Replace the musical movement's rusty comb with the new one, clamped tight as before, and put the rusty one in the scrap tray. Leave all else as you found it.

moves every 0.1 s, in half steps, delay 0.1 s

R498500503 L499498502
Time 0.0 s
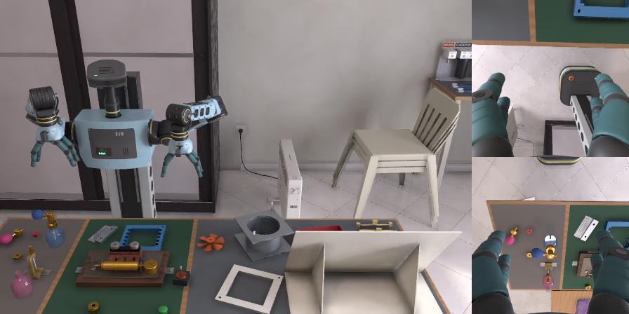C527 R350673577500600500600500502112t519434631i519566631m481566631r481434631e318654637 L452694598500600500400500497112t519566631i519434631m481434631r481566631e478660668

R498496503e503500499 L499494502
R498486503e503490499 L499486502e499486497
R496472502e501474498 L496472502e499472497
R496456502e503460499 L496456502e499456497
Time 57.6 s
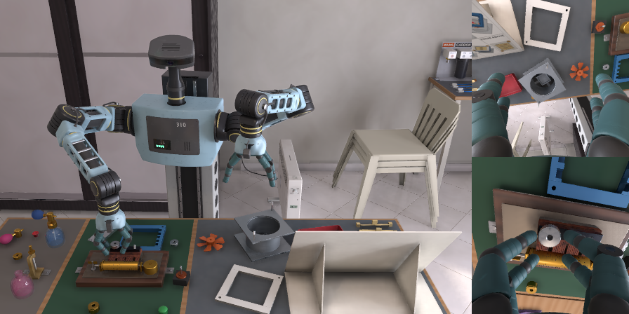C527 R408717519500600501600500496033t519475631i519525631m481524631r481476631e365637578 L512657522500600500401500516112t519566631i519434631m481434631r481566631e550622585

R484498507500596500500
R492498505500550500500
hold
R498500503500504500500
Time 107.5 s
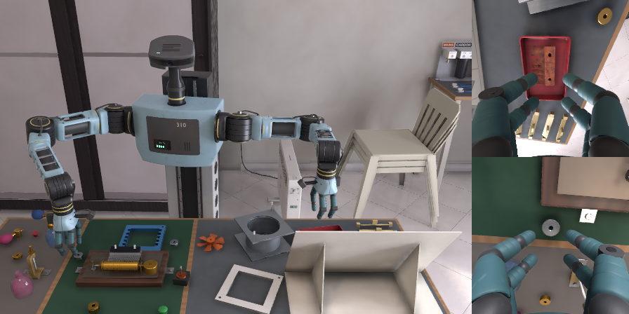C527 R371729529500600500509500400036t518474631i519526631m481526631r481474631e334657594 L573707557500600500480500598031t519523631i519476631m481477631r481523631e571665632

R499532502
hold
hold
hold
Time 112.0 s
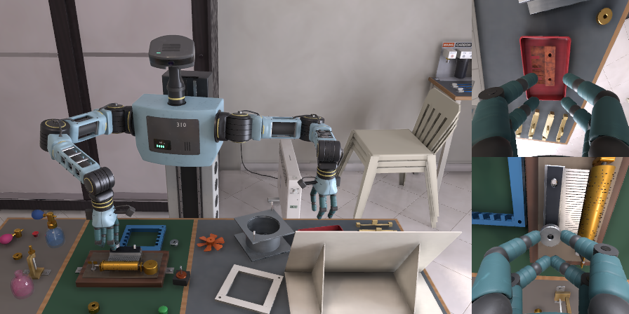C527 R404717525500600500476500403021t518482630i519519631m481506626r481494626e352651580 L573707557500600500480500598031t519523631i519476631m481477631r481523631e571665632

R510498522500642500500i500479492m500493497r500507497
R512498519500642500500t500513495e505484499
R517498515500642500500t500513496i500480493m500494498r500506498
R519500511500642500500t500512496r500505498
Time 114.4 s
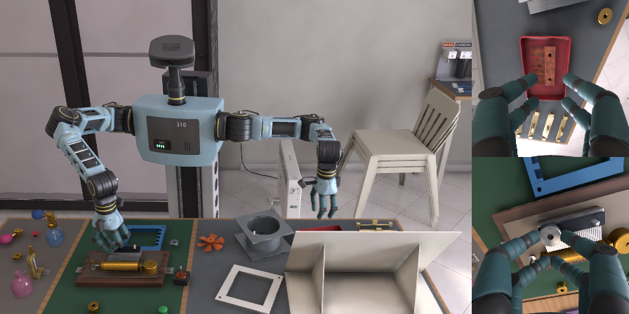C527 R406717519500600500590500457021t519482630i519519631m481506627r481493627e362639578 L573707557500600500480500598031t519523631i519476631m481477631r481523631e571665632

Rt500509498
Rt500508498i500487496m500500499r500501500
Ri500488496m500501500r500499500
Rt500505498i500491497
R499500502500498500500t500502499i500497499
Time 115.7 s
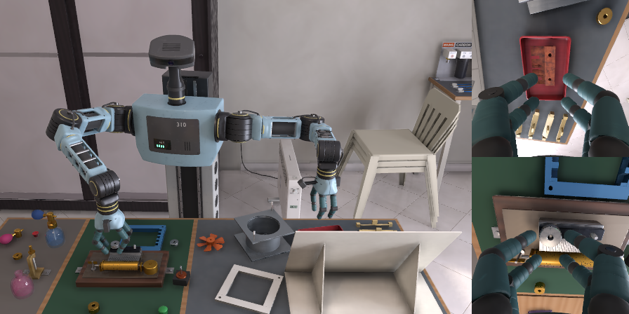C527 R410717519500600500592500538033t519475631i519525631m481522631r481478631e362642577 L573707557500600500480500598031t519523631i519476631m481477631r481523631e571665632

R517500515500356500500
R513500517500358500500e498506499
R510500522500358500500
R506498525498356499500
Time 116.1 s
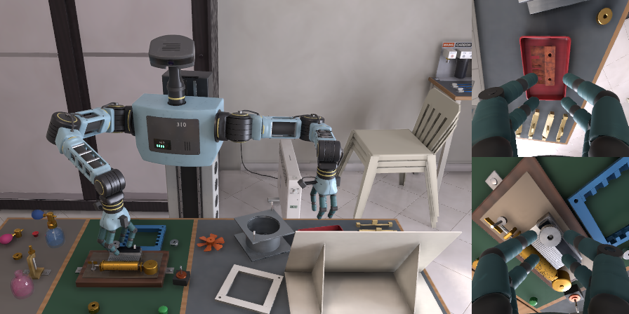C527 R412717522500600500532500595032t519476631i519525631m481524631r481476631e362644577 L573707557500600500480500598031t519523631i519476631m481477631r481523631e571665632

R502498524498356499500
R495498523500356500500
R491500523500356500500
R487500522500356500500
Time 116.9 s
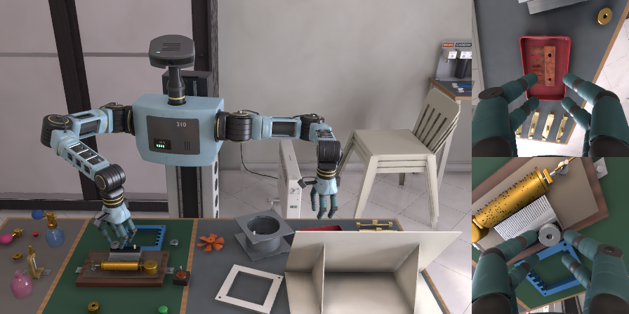C527 R409717528500600500402500518032t519476631i519525631m481524631r481476631e354647579 L573707557500600500480500598031t519523631i519476631m481477631r481523631e571665632

R476500502500356500500e484512507
R477498495500356500500e487512506
R479498492500356500500e491512504
R481498489500356500500
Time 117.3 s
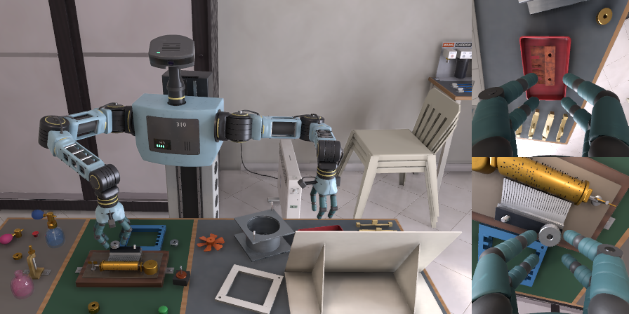C527 R406717528500600500416500446032t519476631i519525631m481524631r481476631e352649581 L573707557500600500480500598031t519523631i519476631m481477631r481523631e571665632

R483500485500356500500
R488500481500358500500
R491500480500356500500
R498500480498356499500
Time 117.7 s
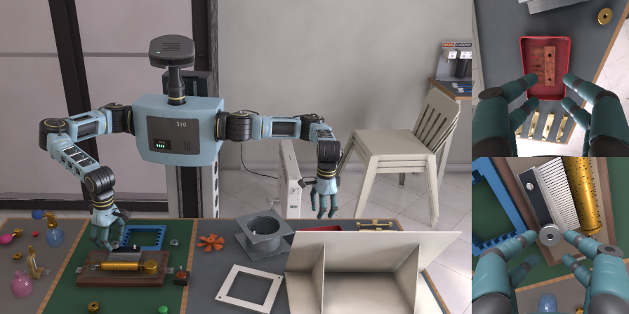C527 R404717524500600501485501401032t519476631i519525631m481524631r481476631e352651580 L573707557500600500480500598031t519523631i519476631m481477631r481523631e571664632

R501500482498364499500
R503498488498404499500
R501498494499450502500
hold
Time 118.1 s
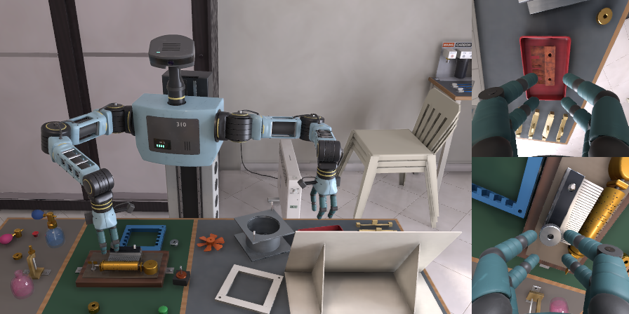C527 R404717521500600501546500411032t519476631i519525631m481524631r481476631e354653579 L573707557500600500480500598031t519523631i519476631m481477631r481523631e571665632

hold
hold
Rt500504500i500495500m500495500r500505500
hold
Rt500504500i500495500
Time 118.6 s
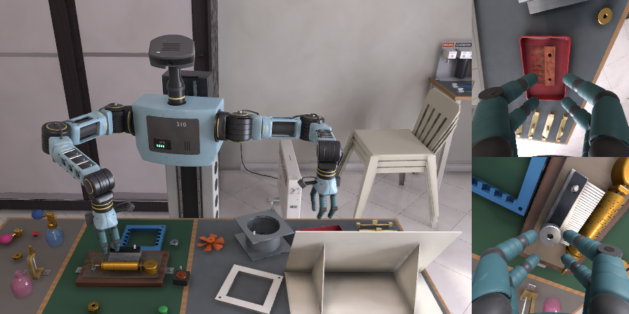C527 R404717521499600500547501412026t519479631i519521631m481520631r481480631e354653579 L573707557500600500480500598031t519523631i519476631m481477631r481523631e571665632

Rt500501500i500499500m500499500r500501500
Rt500506498i500490497m500491497r500509497
Rt500512496i500481493m500483493r500518493
R498500503501508498500t500516494i500476489m500478490r500522490
R496500511501548498500i500477490m500484493e495490504
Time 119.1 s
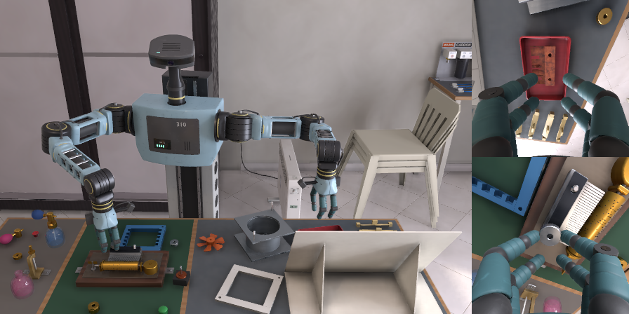C527 R404717521499600500547501412021t519481630i519519631m481509627r481491627e354653579 L573707557500600500480500598031t519523631i519476631m481477631r481523631e571665632

R494498517500596500500t500516494i500476489m500489495r500511495
R495498523500632500500i500476490m500490496r500510496
R499498525500646500500
R505498526500648500500
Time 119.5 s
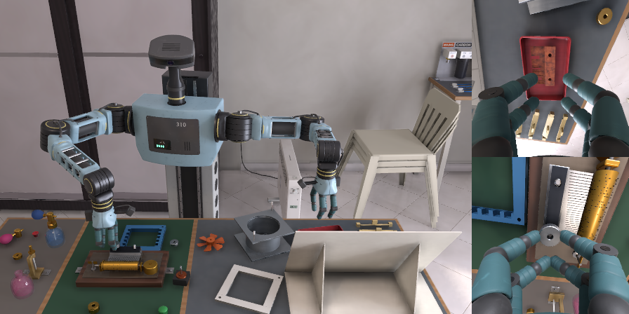C527 R403717524500600501493500400021t519481630i519518631m481506626r481494626e352651580 L573707557500600500480500598031t519523631i519476631m481477631r481523631e571665632

R509498524500650500500
R514498520500650500500t500514495i500478491m500492496r500508496e502488501
R518498516498650499500t500513496i500479492m500493497r500507497e508482498
R522498511498650499500i500480492m500494497r500506497
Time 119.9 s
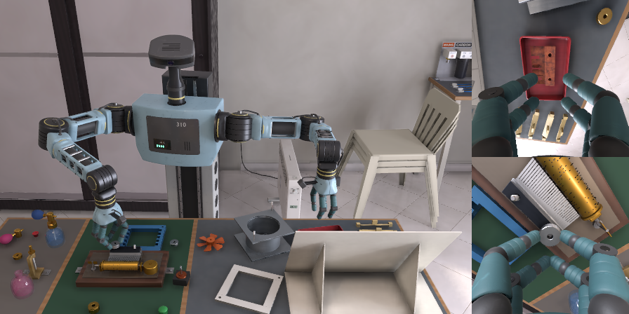C527 R405717527500600500418500442021t519481630i519518631m481506627r481494627e352649580 L573707557500600500480500598031t519523631i519476631m481477631r481523631e571665632

R522500506499650497500t500512496i500481492r500505497
R521500501501648498500t500511496i500482493m500496498r500504498
R521500496501648498500t500510497i500484494m500497499r500503499
R520498491500650500500m500498499r500502499e528486489
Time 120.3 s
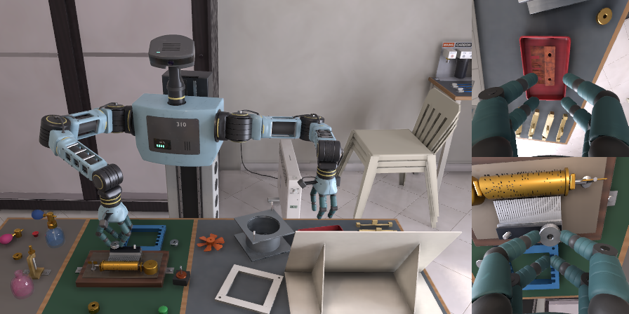C527 R409717528500600500404500526021t518481630i519519631m481506627r481494627e354647579 L573707557500600500480500598031t519523631i519476631m481477631r481523631e571665632

R517500487500650500500t500509497i500485494
R512500484500650500500i500485495m500498499r500502499
R508500479500650500500i500486495m500499499
R503500479500650500500
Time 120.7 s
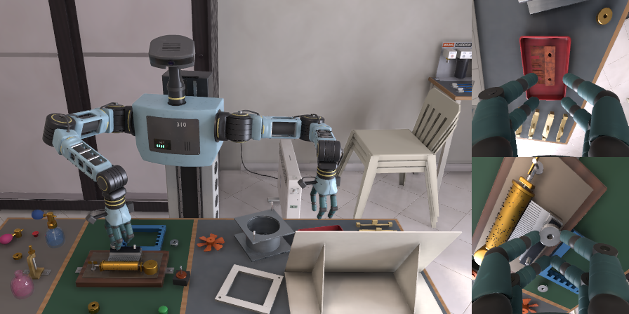C527 R412717526500600500460500592021t518481630i519519631m481507627r481493627e359645577 L573707557500600500480500598031t519523631i519476631m481477631r481523631e571665632

R497500477500648500500
R492500479498648499500i500484494m500497499r500503499e520488494
R488500481498648499500
R483498485500650500500t500510497i500482493m500495498r500504498
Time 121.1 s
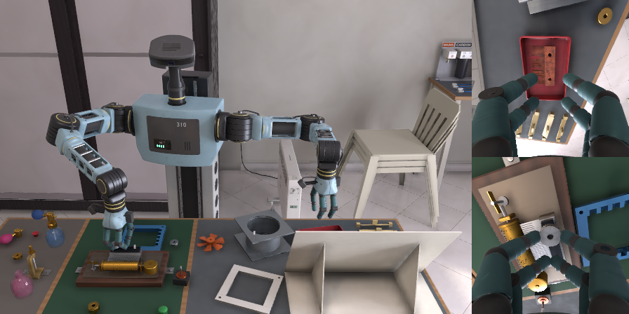C527 R412717521500600500555500583021t518481630i519519631m481507627r481493627e362644576 L573707557500600500480500598031t519523631i519476631m481477631r481523631e571665632

R479500488500650500500
R476500493500650500500i499483494m500496498
R474498496500648500500i499484494m500497499r500503499
R475498503500648500500
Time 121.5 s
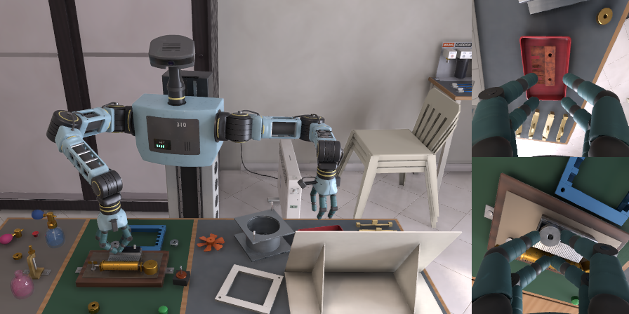C527 R409717519500600500598500520021t518481630i519519631m481506627r481494627e362642577 L573707557500600500480500598031t519523631i519476631m481477631r481523631e571665632

R475500506500640500500t501509497i499484494m500498499r500502499
R481500507500600500500i499485495
R490498505500554500500i499485495m500499499r500501499
Ri499486495
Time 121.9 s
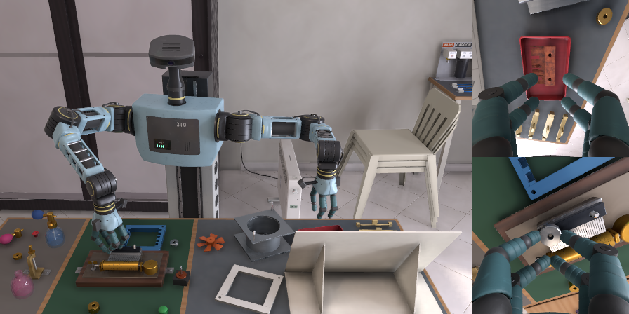C527 R406717519500600500586500449021t519481630i519519631m481507627r481493627e361640578 L573707557500600500480500598031t519523631i519476631m481477631r481523631e571665632

hold
Ri499484494m500497499r500503499
R499500502500498500500t500507498i499487496
R499500502500496500500t500502500i500495499m500499500r500501500
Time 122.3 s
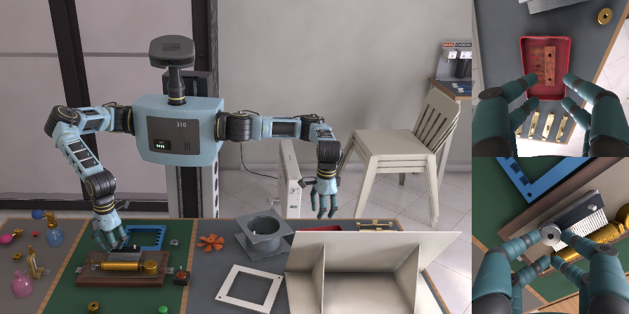C527 R406717520500600500584500446021t519481630i519519631m481507627r481493627e361640578 L573707557500600500480500598031t519523631i519476631m481477631r481523631e571665632

R501500503500492500500t500499500i500501500m500501500r500499500
R502500501500476500500t500497500i500503500m500504500r500496500e508498498
R505500499500452500500t500495499i500505499m500505500r500495500
R513498498500416500500t500496500i500504500
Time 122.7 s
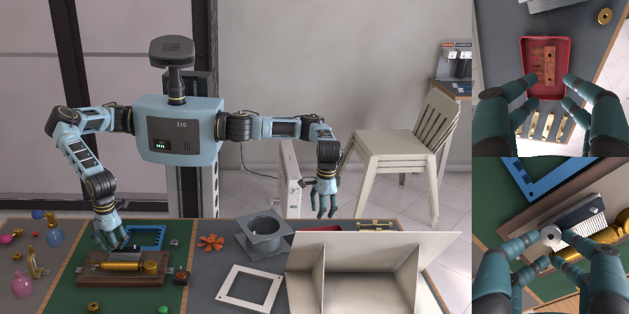C527 R406717519500600501593501462030t519477630i519523631m481510627r481490627e362639578 L573707557500600500480500598031t519523631i519476631m481477631r481523631e571665632

R517498499498384499500t500499500i500502500m500507501r500493501
R520498502498366499500t500500501m500509502r500491502
R519500507498358499500m500510503r500490503
R519500511500356500500t500499500m500508503r500492503
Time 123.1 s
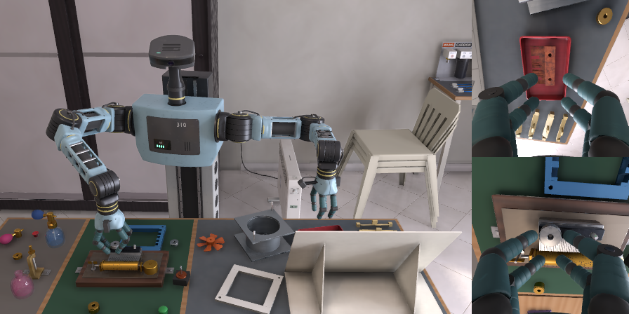C527 R409717519500600500596500528032t519476631i519524631m481518629r481482629e362642577 L573707557500600500480500598031t519523631i519476631m481477631r481523631e571665632

R517500515499356502500
R515498518499356502500m500503501r500497501
R510498522500356500500
R506498525500356500500m500502500r500498500e485506505
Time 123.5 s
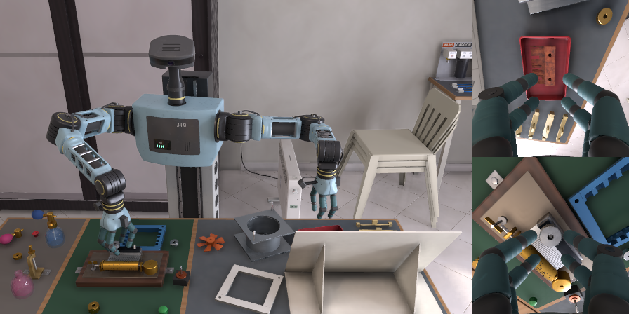C527 R412717522499600500541500591032t519476631i519524631m481523631r481477631e361645577 L573707557500600500480500598031t519523631i519476631m481477631r481523631e571665632

R501498526500356500500e485504505
R494500525500356500500e481504507
R491500523500356500500e479508508
R488500521500356500500e480510506
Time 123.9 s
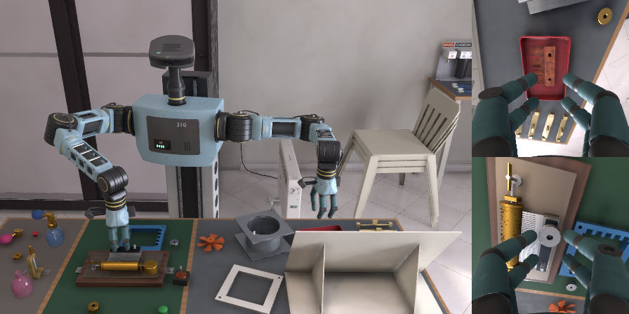C527 R412717526500600500448500586032t519476631i519524631m481524631r481476631e358645578 L573707557500600500480500598031t519523631i519476631m481477631r481523631e571665632

R484500518500356500500e476512509
R479498515500354500500e476514509
R477498512500354500500e478510510
R475500506500356500500
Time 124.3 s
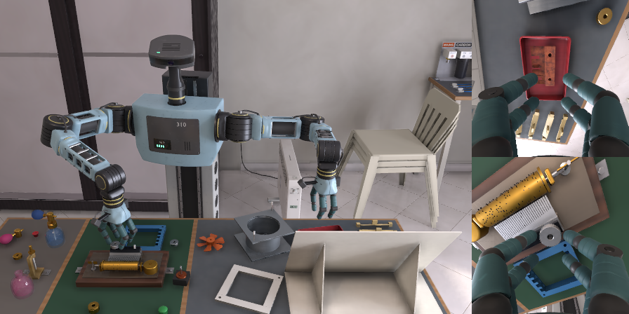C527 R409717528500600500404500527032t519476631i519524631m481525631r481475631e354647580 L573707557500600500480500598031t519523631i519476631m481477631r481523631e571665632

R476500502500356500500
R477498495500356500500
R477498491500356500500
R480500486500356500500
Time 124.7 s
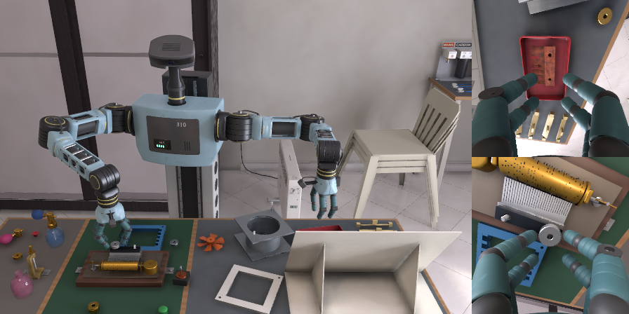C527 R406717527500600500417500445032t519476631i519524631m481525631r481475631e351650581 L573707557500600500480500598031t519523631i519476631m481477631r481523631e571665632

R484500483500356500500e505506496
R488500481500356500500
R493498481500354500500
R498500480500354500500
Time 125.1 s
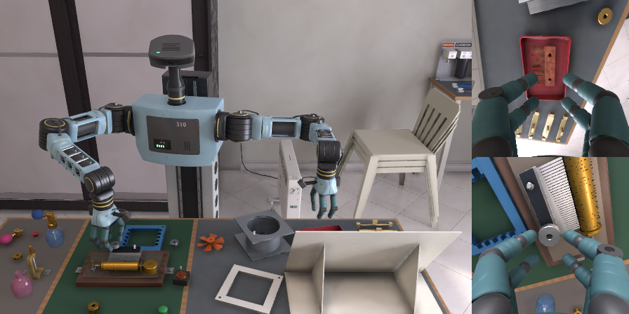C527 R403717524500600501498501400032t519476631i519524631m481525631r481475631e352651580 L573707557500600500480500598031t519523631i519476631m481477631r481523631e571665632

R502498480500362500500
R503500488498404499500
R501498494498450499500
R500500500
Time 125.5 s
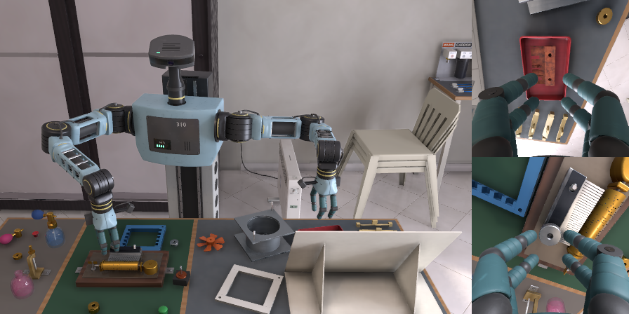C527 R404717521500600501549501413032t519476631i519524631m481525631r481475631e354653579 L573707557500600500480500598031t519523631i519476631m481477631r481523631e571665632

hold
hold
R498498503499500502500t500504500i500495500m500496500r500505500
hold
Rt500504500i500495500m500496500
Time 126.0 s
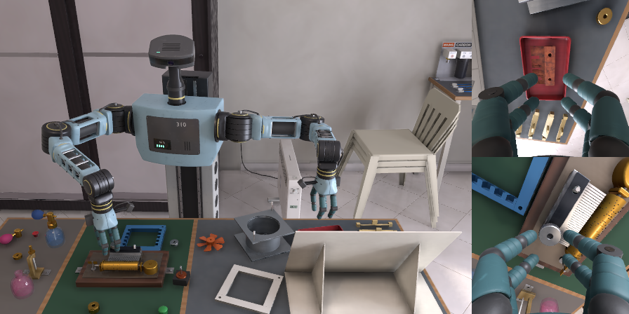C527 R404717521500600500550500413029t519477631i519522631m481523631r481477631e354653579 L573707557500600500480500598031t519523631i519476631m481477631r481523631e571665632

Rt500504500i500496500m500496500r500504500
Rt500502500i500495499m500496499r500504499
R499500502t500508498i500485495m500487496r500513496
Rt500513494i500477490m500480491r500520491
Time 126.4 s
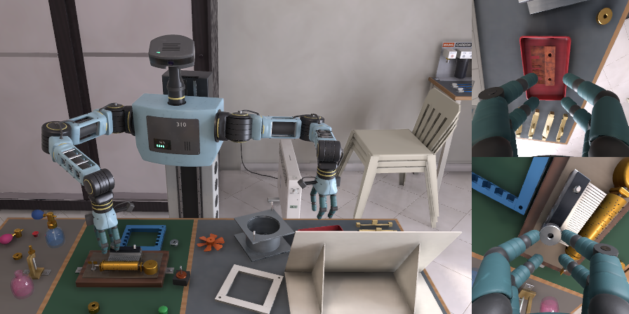C527 R404717521500600500550500413023t519481631i519520631m481516630r481484630e354653579 L573707557500600500480500598031t519523631i519476631m481477631r481523631e571665632

Rt500514494i500476489m500481491r500519491
R498498503500508500500t500516494i500474489m500486494r500514494
R497498510500546500500i500475489m500490496
R494498517501590498500
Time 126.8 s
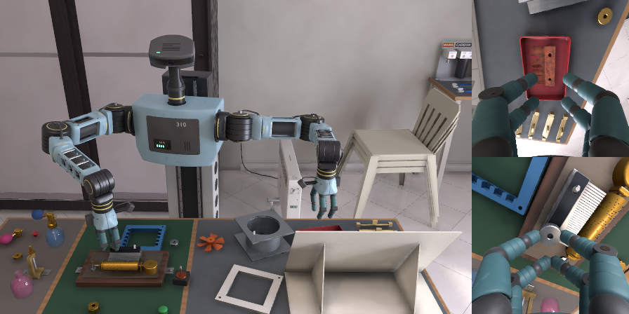C527 R404717521499600500543501410021t519481630i519518631m481506626r481495626e354653579 L573707557500600500480500598031t519523631i519476631m481477631r481523631e571665632

R495498523501622498500e488488509
R499498525501636498500i500476490m500491496r500509496
R503498525500638500500t500514496i500478491m500492497r500507497
R507498523500640500500t500513496i500479492m500494497r500506497
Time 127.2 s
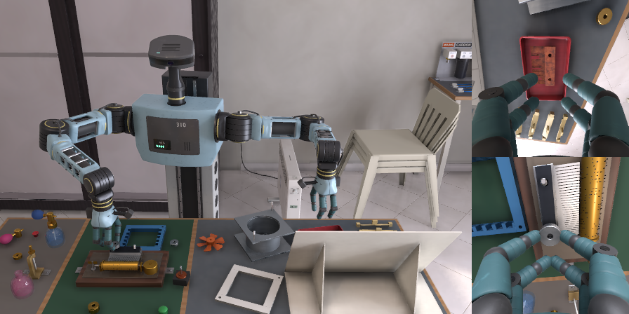C527 R404717525500600500470500405021t519481630i519519631m481506627r481495627e351651580 L573707557500600500480500598031t519523631i519476631m481477631r481523631e571665632

R511498521500640500500t500512496i500480492m500495497r500505497
R516500517500640500500t500510497i500483494m500498499r500503499
R518500513500640500500t500509498i500485495m500499500r500500499e509488496
R520500510500640500500t500508498i500486496m500501501r500499501e512486496
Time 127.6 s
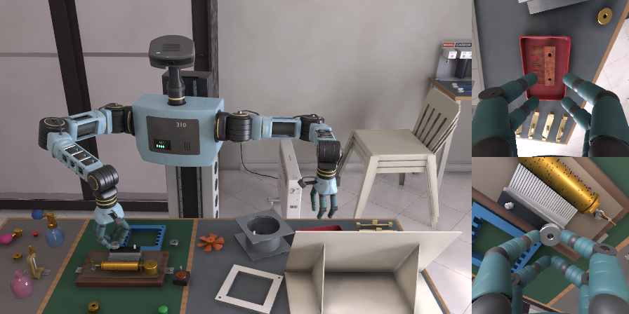C527 R407717528500600500405500468021t519481631i519519631m481507627r481493627e352649580 L573707557500600500480500598031t519523631i519476631m481477631r481523631e571665632

R521500503500640500500t500507498i500488496m500501501r500498501e515486495
R522500499500640500500t500506498i500489497m500503501r500498501e522488490
R519500495500640500500t500505498i500491497m500504501r500496501
R517500491498640499500t500504499i500493498m500505502r500495502
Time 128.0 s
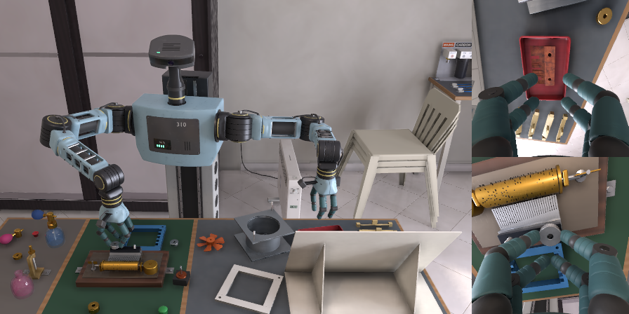C527 R410717528500600500408500539022t519481631i519519631m481510628r481491628e355647579 L573707557500600500480500598031t519523631i519476631m481477631r481523631e571665632

R514500488498640499500m500504501r500496501
R512500484500640500500t500507498i500488496m500498499r500502499
R507500481501638498500t500509497i500485495m500494498r500506498
R502500480500638500500t500510496i500484494m500493497r500507497e527488490
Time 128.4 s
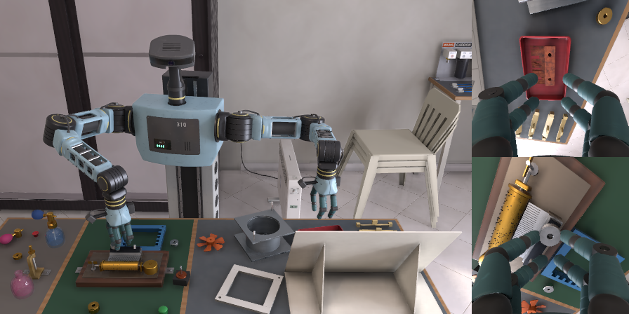C527 R413717525500600500466500594022t518481631i519519631m481510628r481491628e359646577 L573707557500600500480500598031t519523631i519476631m481477631r481523631e571665632

R498500480498640499500t500510497
R494500480500640500500t500509497m500498499r500502499
R490500482500640500500i499485495m500499500r500501500
R486500485500640500500
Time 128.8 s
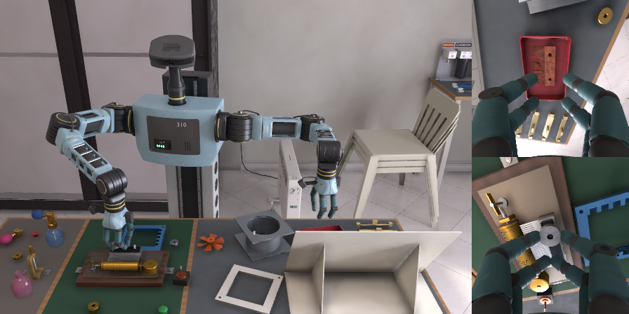C527 R412717521500600500547500588021t518481631i519519631m481507627r481493627e362644576 L573707557500600500480500598031t519523631i519476631m481477631r481523631e571665632

R482500487500638500500t501508498i499486495
R480498490500638500500i499486496m500500499
R477498495500640500500i499487496m500501500r500499500
R475500499500640500500t500507498i499488496e500482504
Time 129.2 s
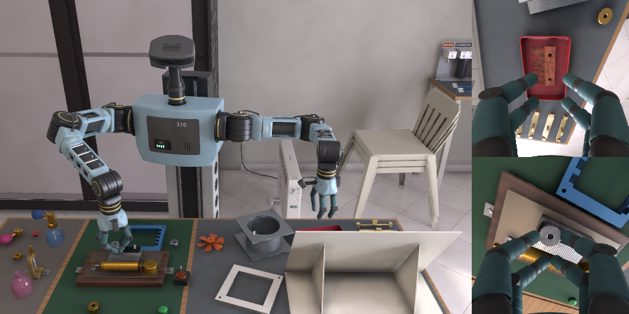C527 R409717519500600501597500525022t519481631i519519631m481508627r481493628e362643577 L573707557500600500480500598031t519523631i519476631m481477631r481523631e571665632

R476500504500640500500i499488496m500501501r500498500
R477500507500632500500t500506498i499489496m500502501r500498501
R483500509500592500500i499488496
R491500506500548500500t500507498i499487496m500499500r500501500
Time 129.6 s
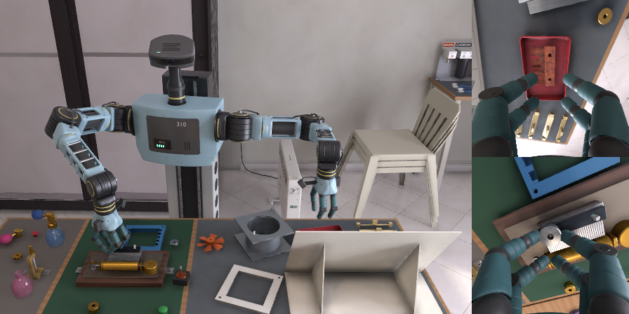C527 R406717519500600501587500451022t518481631i519520631m481510628r481491628e361640578 L573707557500600500480500598031t519523631i519476631m481477631r481523631e571664632

Ri499486495
Rt500508498i499486495m500498499r500502499
Rt500507498i499486496
Rt500505499i499490497m500500499
Rt500502499i500497499m500501500r500499500
R499500502499494502500t500499500i500501500m500502501
R502500501499476502500t500497500i500503500m500504501r500496501
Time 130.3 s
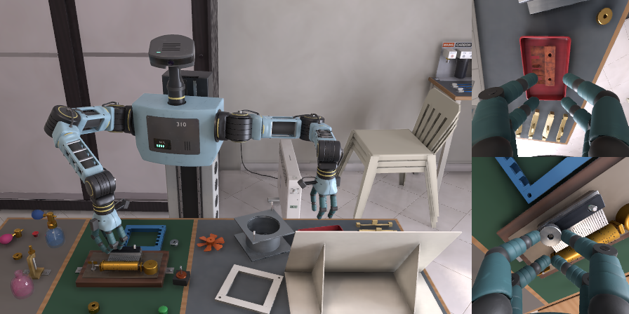C527 R406717520500600501584500446023t518481631i519520631m481508627r481492628e361639578 L573707557500600500480500598031t519523631i519476631m481477631r481523631e571664632

R505498499500450500500t500495500i500505500m500506501r500494501
R513498498500414500500t500494500i500505500m500511502r500488502
R517498499498384499500t500498500i500502499m500511502r500488502
R521500501498364499500m500509502r500490502
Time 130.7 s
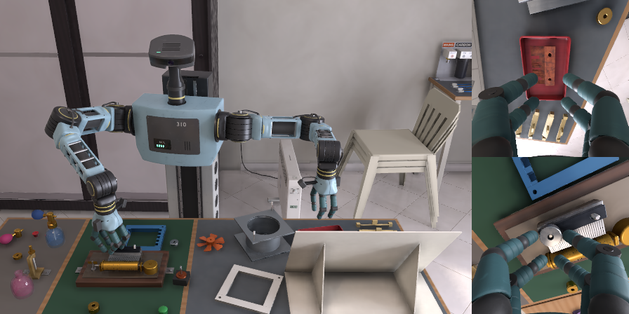C527 R408717519499600500599501487034t518475631i519525631m481518629r481482629e362641577 L573707557500600500480500598031t519523631i519476631m481477631r481523631e571664632

R520500505500358500500m500506501
R519500511500356500500
R517498515500356500500
R514498520498354499500r500498500
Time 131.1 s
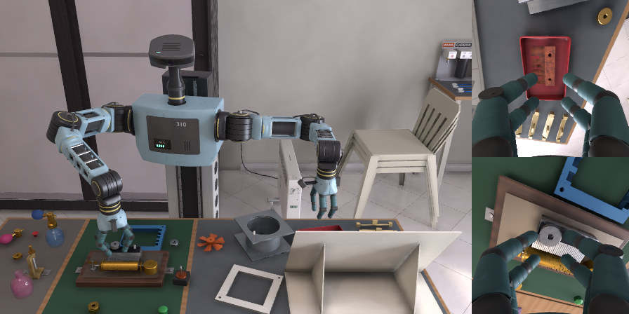C527 R411718520499600500582500557032t518476631i519524631m481523630r481477631e362644576 L573707557500600500480500598031t519523631i519476631m481477631r481523631e571664632

R510498522498354499500e492504502
R506500525500354500500
R502500524500356500500
R494500525500356500500
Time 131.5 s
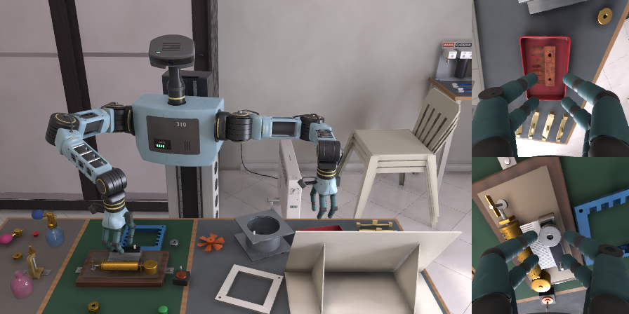C527 R413717523500600500509500600032t518476631i519524631m481524630r481475631e360645577 L573707557500600500480500598031t519523631i519476631m481477631r481523631e571665632

R490498524500354500500
R485498521500354500500
R484498518500354500500
R480500514500356500500e480506509
